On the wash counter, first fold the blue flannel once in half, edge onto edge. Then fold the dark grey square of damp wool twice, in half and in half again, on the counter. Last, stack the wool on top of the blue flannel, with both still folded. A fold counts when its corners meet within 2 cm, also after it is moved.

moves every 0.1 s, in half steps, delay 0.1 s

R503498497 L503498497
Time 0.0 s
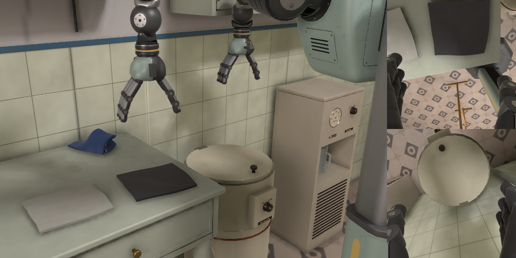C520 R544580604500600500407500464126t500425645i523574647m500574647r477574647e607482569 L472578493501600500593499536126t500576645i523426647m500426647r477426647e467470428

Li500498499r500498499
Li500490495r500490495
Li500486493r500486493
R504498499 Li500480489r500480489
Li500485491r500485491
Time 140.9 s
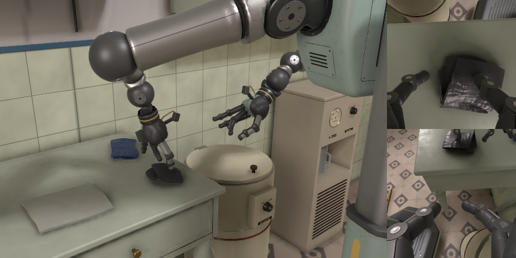C520 R536613541439565455439498579028t500476645i523600632m500522647r477603629e653546577 L478626520524596514550500414061t500540645i523397629m500461646r477397629e461533440

L503444500509500516500
L506462498
L504484499503500503500
hold
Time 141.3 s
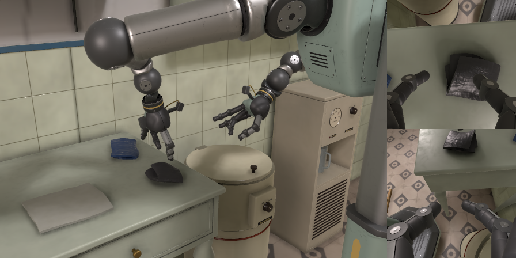C520 R536612541439565455439498579028t500476645i523600632m500522647r477603629e653546577 L479618521517597518550508414061t500540645i523397629m500461646r477397629e460527437

hold
R471498509500508500500t500498500m500502500 L503500479500488500500t500502500m500498500
R442500519500516500500t500495500m500505500 L506500458500476500500t500506500m500495500
R433500518502520499500t500492500m500508500 L505500451500474500500t500509500m500492500
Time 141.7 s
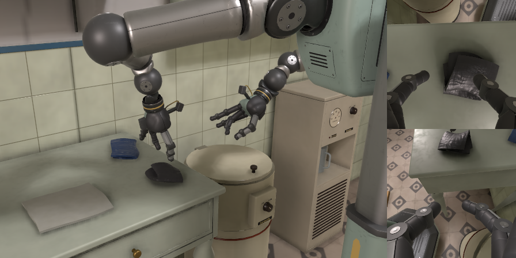C520 R529613544436565458444498583031t500475645i523600632m500524647r477603629e648547576 L479618517515597519558507419064t500541645i523397629m500460646r477397629e460522434

R433502518503522500500t500489500m500510500 L506500455500474500500t500511500m500489500
R437504515503520500500t500488500m500512500 L507502462498472501500t500512500m500488500
R438506511503520500500t500488500m500512500 L505504466498472501500t500510500m500491500
R440508507503520500500t500489500m500510500e447510485 L505506472498472501500
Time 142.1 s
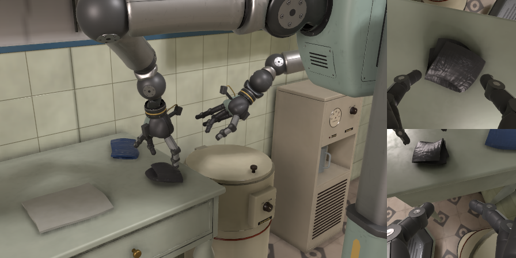C520 R514614547431566469457497590056t500463645i523600632m500536647r477603629e638550573 L479619508510597521573507432089t500553645i523397629m500447647r477397629e460511430

R439510503503520500500e447508482 L505508475498472501500
R441508499503522500500e446512478 L504510480500474500500
R442508492502522499500 L504512486500476500500
R447512488502520499500m500501500 L503516495498482501500
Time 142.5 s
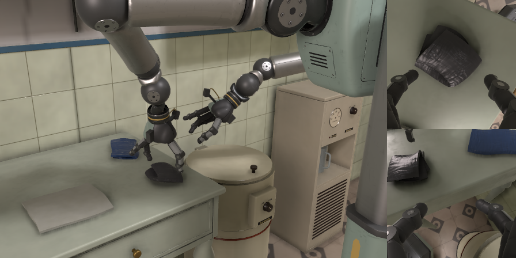C520 R501617548428567481472497596068t500456645i523600632m500542647r477603629e626553568 L480622504506597522585507448093t500556645i523397629m500445646r477397629e460508429

R444512485503520500500 L505524496498490501500
R447514482501514502500 L503538497500496500500
R449516478501508502500e444506466 L502542499
R449520475e442502463 L503528500
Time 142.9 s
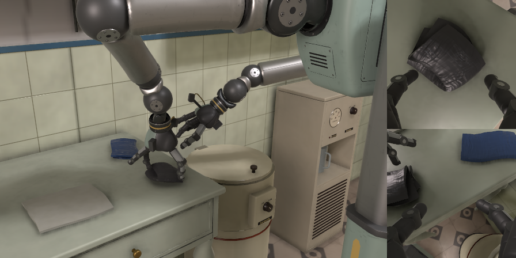C520 R488620544426567489482496598069t500456645i523600632m500542647r477603629e615556561 L480629504505598521588506453093t500557645i523397629m500445646r477397629e460515430

R450524472e439504457
R455530470e442506452 L503498497
R458528470
R475516480
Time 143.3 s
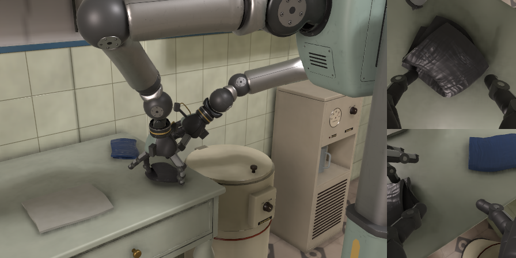C520 R478626539426567489482496598069t500456645i523600632m500542647r477603629e606556554 L480631504505598522588506453093t500557645i523397629m500445646r477397629e460516430

hold
hold
hold
hold
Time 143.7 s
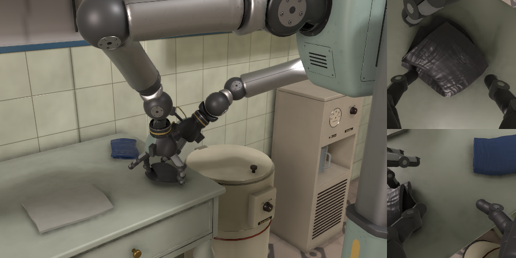C520 R476628537426567490482496598069t500456645i523600632m500542647r477603629e602557550 L480631504505598522588506452093t500557645i523397629m500445646r477397629e460516430

hold
R500496497 L500498497
hold
hold
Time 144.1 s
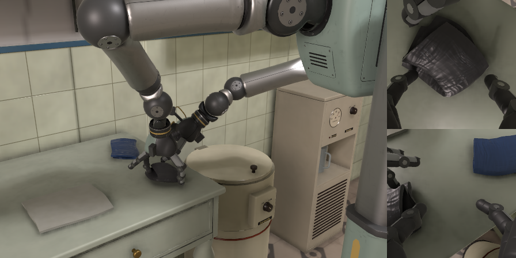C520 R476628537426567490482496598069t500456645i523600632m500542647r477603629e602557550 L480631504505598522588506452093t500557645i523397629m500445646r477397629e460515430

hold
hold
L502504499
L502508499
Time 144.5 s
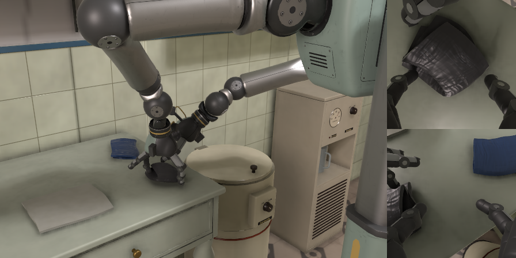C520 R476627537426567490482496598069t500456645i523600632m500542647r477603629e602557550 L480631504505598522588506452093t500557645i523397629m500445646r477397629e460516430

L504508499
L504508499500500503500
L504508499
L503498497500500500500
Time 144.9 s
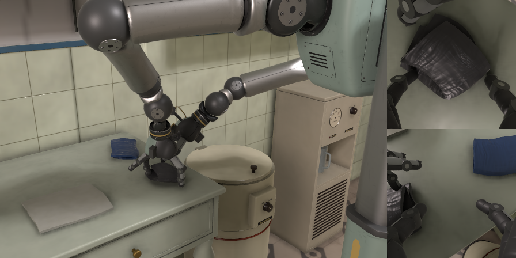C520 R476627537426567490482496598069t500456645i523600632m500542647r477603629e602557550 L480632504504598521588507452093t500557645i523397629m500445646r477397629e460517430

hold
hold
L503498500
hold
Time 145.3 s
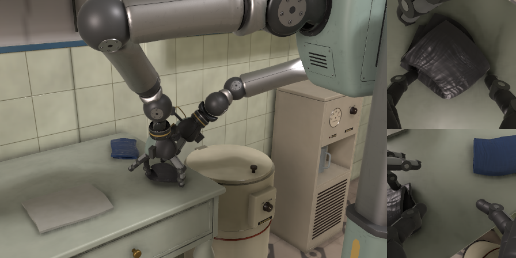C520 R476628537426567490482496598069t500456645i523600632m500542647r477603629e602557550 L480632504505598521588506452094t500557645i523397629m500445646r477397629e460517430

hold
R503498503t500496500m500504500 L502498499501500502500
R501500507t500493500m500507500 L502500499
R499500508t500490500m500510500 Lt500499500
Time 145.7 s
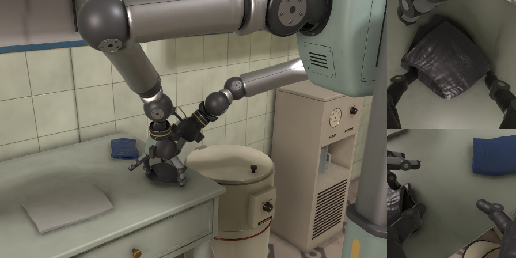C520 R476628538426567490482496598075t500453645i523600632m500546647r477603629e602557550 L480632504504598522588507452094t500557645i523397629m500445646r477397629e460517430

R501500507t500489500m500511500
R502500509t500488500m500512500
R502500509t500487500m500512500
R501500507t500488500m500512500
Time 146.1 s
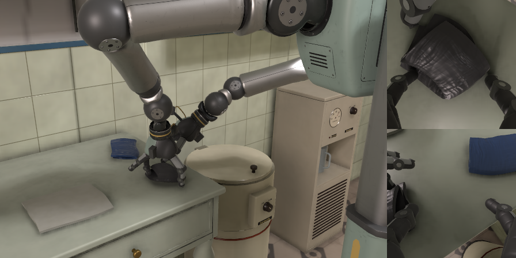C520 R476628540426567490482496598098t500442645i523600632m500558647r477603629e601557550 L480632504505598522588506452094t500557645i523397629m500445646r477397629e460517430

R499500508t500487499m500511499
R499500508t500488500m500511500
R502500509t500493500m500507500
R502502509t500495500
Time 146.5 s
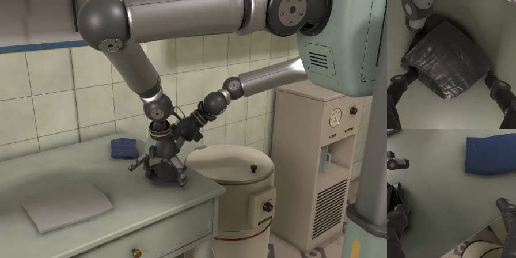C520 R475629542426566490482496598126t500426645i523600632m500574647r477603629e601556549 L480632504505598522588506452094t500557645i523397629m500445646r477397629e460517430

R502502509
R501500507 Lt500498501
R501500507
R501500507
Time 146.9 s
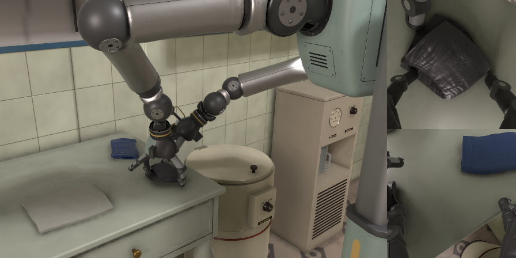C520 R475630544426567490482496598126t500424645i523600632m500574647r477603629e600556549 L480632504505598522588506452094t500557645i523397629m500445646r477397629e460517430

R501500507
R503502503 L502500499
R503504497
hold
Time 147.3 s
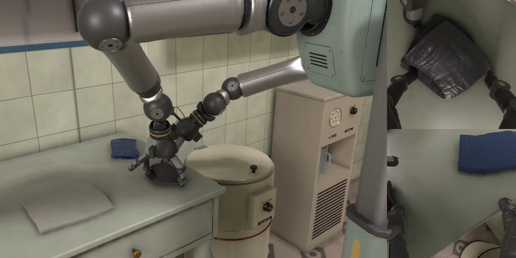C520 R475631545426567490482496598126t500424645i523600632m500574647r477603629e599556548 L480632504505598521588506452094t500557645i523397629m500445646r477397629e460517430

R503500497 Lt500498500
hold
hold
hold
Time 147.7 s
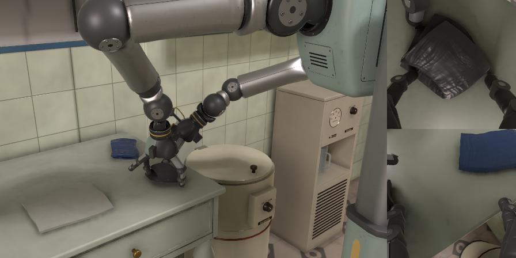C520 R475631545426567490482496598126t500424645i523600632m500574647r477603629e599556548 L480632504505598522588506452094t500557645i523397629m500445646r477397629e460517430

R503500497502500499500
R503502495
R505502493
R505502493
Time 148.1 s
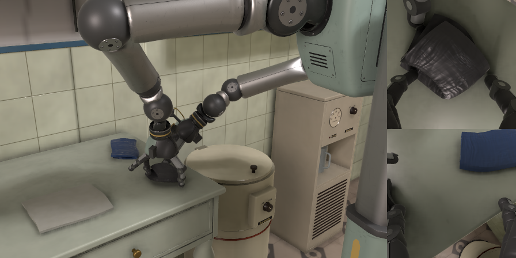C520 R475632544427567490482495598126t500424645i523600632m500574647r477603629e599556547 L480632504505598522588506452094t500557645i523397629m500445646r477397629e460517430

R505502493
R503502492
R505502493
R505504496 Lt500498500
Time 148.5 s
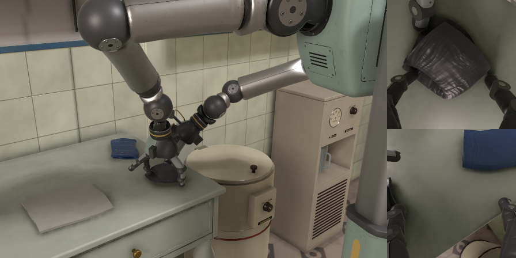C520 R475632543426567490482495598126t500424645i523600632m500574647r477603629e599557547 L480632504505598522588506452094t500557645i523397629m500445646r477397629e460517430

R504506499
R504506499
R503498497t500501500 L502498499500500500500
R503496497
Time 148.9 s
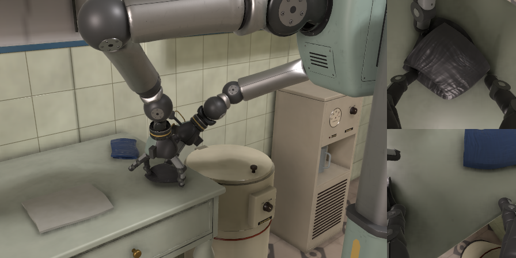C520 R475633543426567490482496598126t500424645i523600632m500574647r477603629e599557547 L480632504505598521588506452093t500556645i523397629m500445646r477397629e460517430

Lt500499500
R503498500 Lt500501500
hold
hold
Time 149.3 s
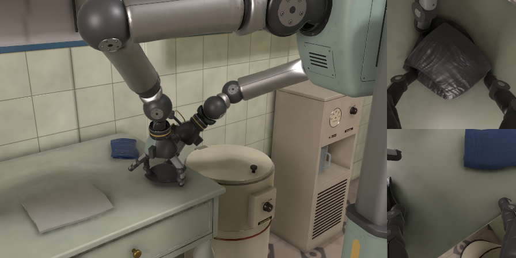C520 R475633543427567490482496598126t500424645i523600632m500574647r477603629e599557547 L480632504505598521588506452093t500556645i523397629m500445646r477397629e460517430

R510498502t500501500
R517500504
R520500504
R521500503
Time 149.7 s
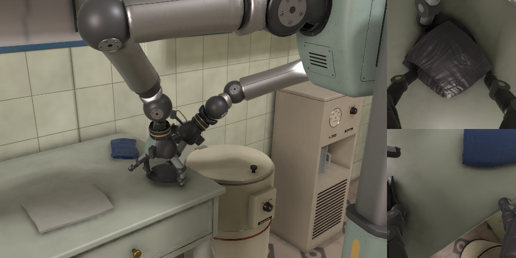C520 R477633544426567490483495598126t500425645i523600632m500574647r477603629e602558549 L480632504505598521588506452093t500556645i523397629m500445646r477397629e460517430

R523500502
R520498501
R513498500
hold
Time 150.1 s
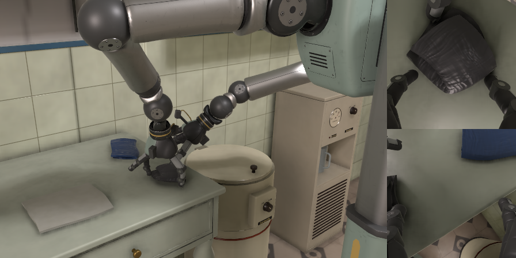C520 R481633544427567490483496598126t500425645i523600632m500574647r477603629e605559551 L480632504505598522588506452093t500556645i523397629m500445646r477397629e460517430

hold
L506490500
Rt500499500 L510482502
L518484506497500497500
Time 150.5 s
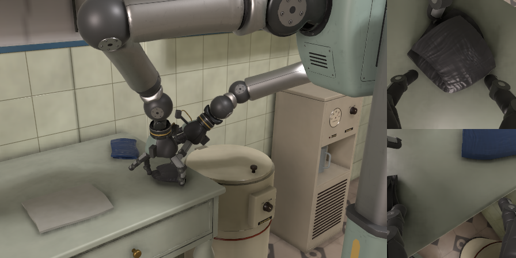C520 R481633544427567490482496598126t500425645i523600632m500574647r477603629e606559551 L480631504505598521588506452093t500556645i523397629m500445646r477397629e460516430

L524492506495500491500
L517502504
L506506500
L503504497
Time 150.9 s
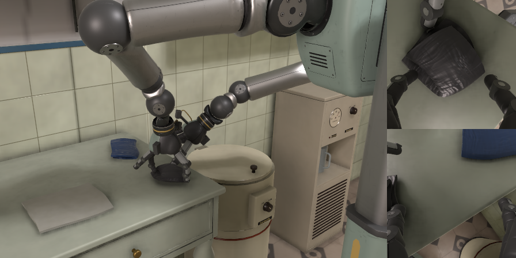C520 R481633544427567490482496598126t500424645i523600632m500574647r477603629e606559551 L483630505509598519588502452093t500556645i523397629m500445646r477397629e460519431

hold
hold
hold
hold
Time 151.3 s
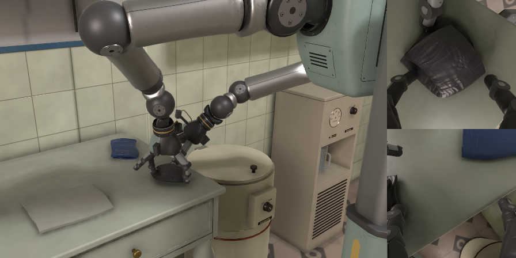C520 R481633544427567490482496598126t500424645i523600632m500574647r477603629e606559551 L484631505509598519588502452093t500556645i523397629m500445646r477397629e460519431

L502500499
L500504500500502500500
L503506500
L503504500
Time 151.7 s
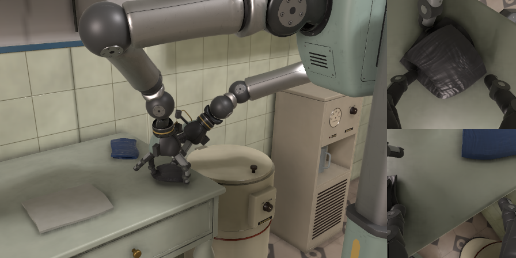C520 R481633544427567490482496598126t500424645i523600632m500574647r477603629e606559551 L484632505509598519587501451093t500556645i523397629m500445646r477397629e460520431

Rt500500501 L502504499
L502504499
L502506499
Rt500501500 L502508499
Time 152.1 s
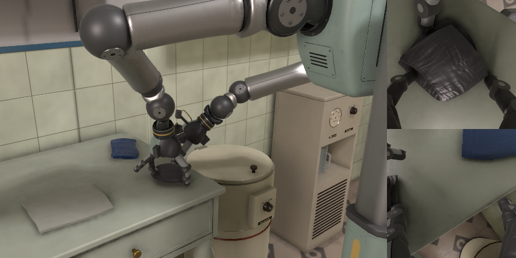C520 R481633544427567490482495598126t500424645i523600632m500574647r477603629e606559551 L484633505509598519587502451093t500556645i523397629m500445646r477397629e460521431

R502498499 L502498499500500500500
Rt500501499 Lm500499501
hold
hold
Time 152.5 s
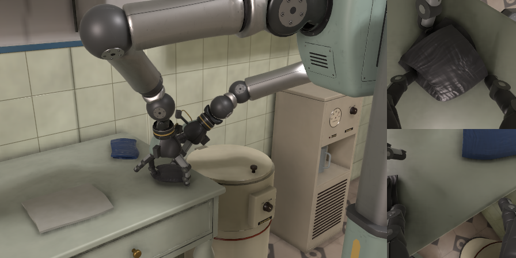C520 R481633544427567490482496598126t500424645i523600632m500574647r477603629e606559551 L483633505508598520587502451093t500557645i523397629m500446647r477397629e460521431

hold
L502500499499500498500m500498500
hold
R508498501 L502500499
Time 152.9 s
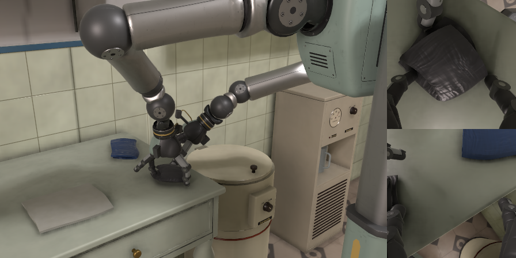C520 R481633544427567490482495598126t500424644i523600632m500574647r477603629e606559551 L483633505509598519587502451094t500557645i523397629m500445647r477397629e460521431

R514500501
R517500501
R518498500t500500501 Lm500498500
R520500501500500500500
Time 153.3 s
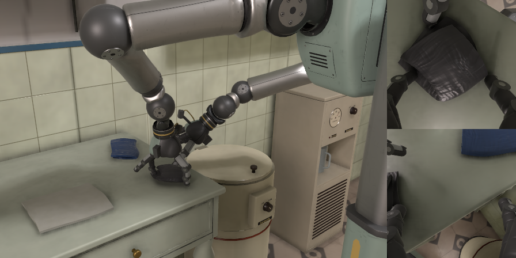C520 R484633545427567490482495598126t500425645i523600632m500574647r477603629e609560553 L484633505509598519587502451094t500557645i523397629m500445647r477397629e460521431

R517498498
R511498498
hold
Lm500498500
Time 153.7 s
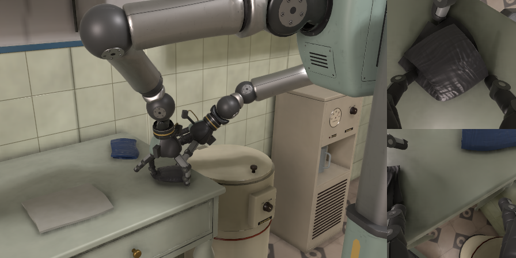C520 R486633545427567490483495598126t500425645i523600632m500574647r477603629e611561554 L484633505509598519587502451094t500557645i523397629m500445647r477397629e460521431

hold
Lm500497500
R510494505 L500496497t500503500m500495500
R522492513 L497490497m500494500
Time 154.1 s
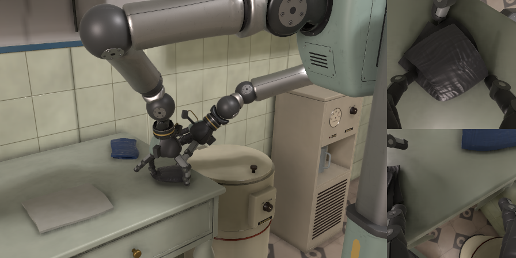C520 R487633545427567490482495598126t500425645i523600632m500574647r477603629e612561555 L483632505509598519587502451096t500557645i523397629m500444647r477397629e460520431

R531492508 L490492498497504497500
R534494497 L482498497496510495500m500498500
R528496484 L485504497496508495500m500501500
R517498474e514502504 L493506498m500502500
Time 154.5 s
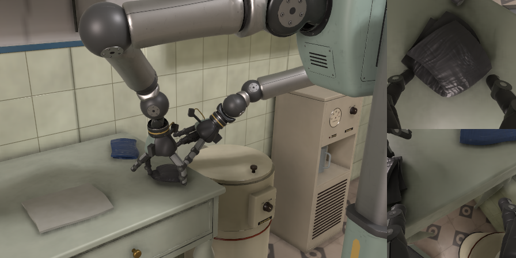C520 R493632545426567490482495598126t500425645i523600632m500574647r477603629e619562558 L480632505512598517585498447102t500559645i523397629m500440647r477397629e460520431

R503498476 L500506497
R493498485 Lm500502500
R487498491
R485498492 Lm500502500
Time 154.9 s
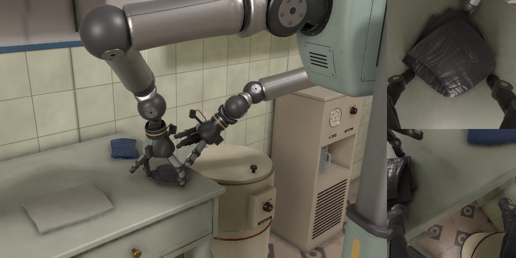C520 R491632541426567490482495598126t500425645i523600632m500574647r477603629e617562557 L480633505512598517585498447101t500560645i523397629m500441646r477397629e460521431

R486498493
R488498492 Lm500503500
R493498495
R499498498
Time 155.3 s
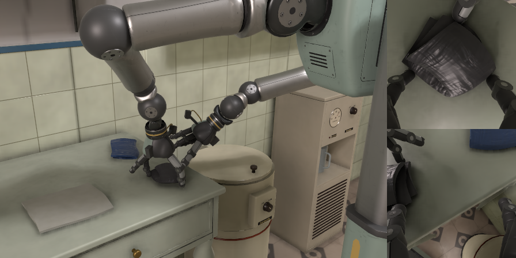C520 R488632540427567490482496598126t500425645i523600632m500574647r477603629e614562555 L480633505512598517585498447100t500560645i523397629m500442646r477397629e460521431

hold
Lm500502501
hold
R508498503500500503500
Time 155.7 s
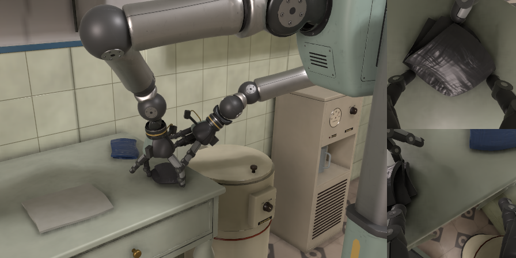C520 R488632540427567490482495598126t500425645i523600632m500574647r477603629e614562555 L480633505512598516585498447100t500560645i523397629m500442646r477397629e460521431

R515500511
R510500523
R493500532
R474500531
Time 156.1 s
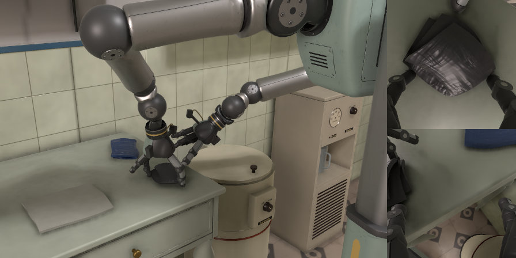C520 R489632545426566490482495598126t500425645i523600632m500574647r477603629e615562556 L480633505512598516585498447100t500560645i523397629m500442647r477397629e460521431

R459502523e445478479
R458502507
R467500492 Lm500502501
R484500482
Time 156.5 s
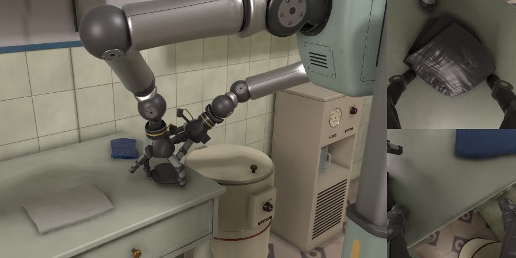C520 R481633548426566490482496598126t500425645i523600632m500574647r477603629e607559552 L480633505512598517585499447100t500560645i523397629m500442647r477397629e460521431

R501498480
R511498480
R513498478
R510498484
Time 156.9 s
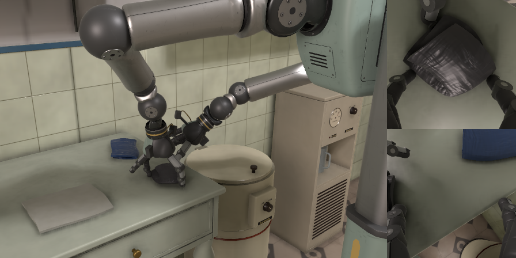C520 R480633544426566490482495598126t500425645i523600632m500574647r477603629e605560550 L480633505512598517585499447100t500560645i523397629m500442647r477397629e460521431

Lm500502500
R503498497
hold
hold
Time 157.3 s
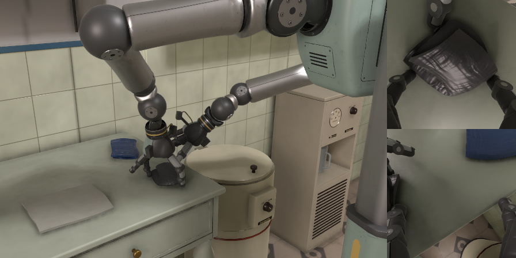C520 R481633542426566490482495598126t500425645i523600632m500574647r477603629e607561551 L480633505512598517585499447100t500560645i523397629m500442647r477397629e460521431

R504498502
R505496509502500499500
R508490522
R513484531
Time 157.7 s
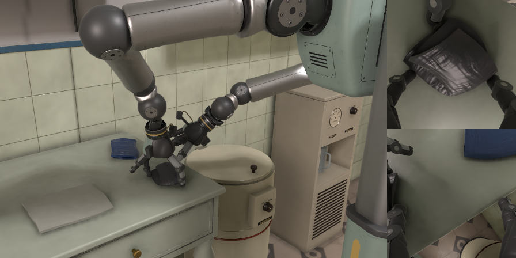C520 R482633545426567490482495598126t500425645i523600632m500574647r477603629e607560552 L480633505512598517585499447100t500560645i523397629m500442647r477397629e460521431

R524474534
R533466532e531484536
R528474520
R514486507
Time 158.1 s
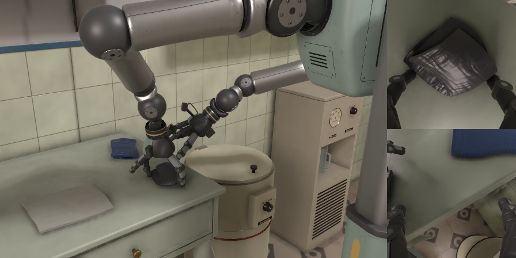C520 R486627551426567490483495598126t500425645i523600632m500574647r477603629e612558557 L480633505512598517585499447100t500560645i523397629m500442647r477397629e460521431

hold
hold
R523502502495494512500
R544504502491488523500
